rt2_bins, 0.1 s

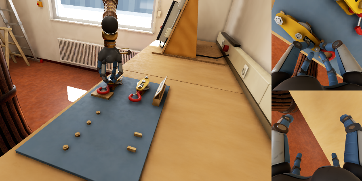R 353 -670 1252, 1 -1 -100, 17 -99 1, 195, tips 0 -110 179, 109 0 179, 0 109 179, -109 0 179. L 531 218 1031, 1 0 -100, 98 -20 1, 34, tips 0 27 179, 27 0 179, 0 -27 179, -27 0 179. Base. Camera 771 -603 1416, -9 88 -47, 99 15 8

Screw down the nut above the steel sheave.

0 128 128 128 128 128 128 0 128 128 128 128 128 128 128 128 128 128 128 128 128 129 128 128 128 165 210 128 128 128 128 128 128 128 128 128 128 128 128 128 128 128
